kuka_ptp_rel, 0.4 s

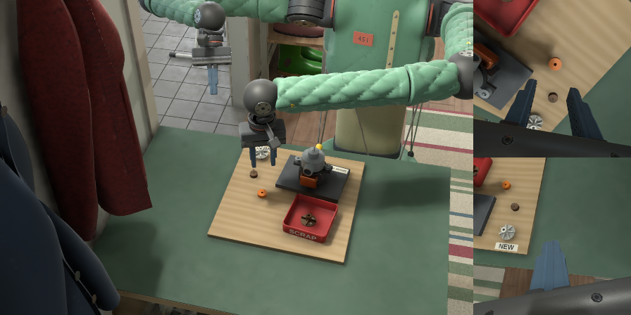R joints 137 93 -114 137 -96 71 -149, 573 -437 1002, 64 18 -75, 28 -96 0, 0. L joints 106 3 -95 75 107 -90 91, 790 -242 965, 0 1 -100, 34 -94 -1, 39. Torso joints 467. Base. Camera 1878 27 2052, -69 -22 -69, -26 97 -5

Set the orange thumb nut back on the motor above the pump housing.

L: PTP_REL {A1 -2.49, A2 -0.26, A3 -3.10, A4 1.02, A5 -1.73, A6 4.26, A7 9.20}
